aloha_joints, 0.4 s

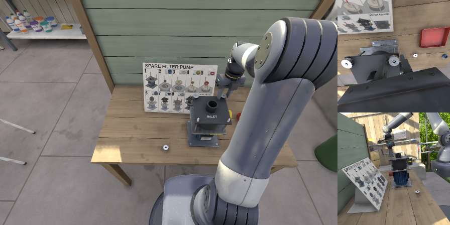R joints 11 34 82 1 64 -24, 517 -85 257, -1 1 -100, 22 -97 -2, 36. Torso joints 503. Base. Camera 14 156 799, 59 2 -81, 4 -100 0
[0.191, 0.594, 1.438, 0.014, 1.118, -0.423, 0.33, 0.503, 0.000, 0.000, 0.000]

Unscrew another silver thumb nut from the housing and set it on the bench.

[0.190, 0.593, 1.439, 0.013, 1.116, 0.533, 0.33, 0.503, 0.000, 0.000, 0.000]
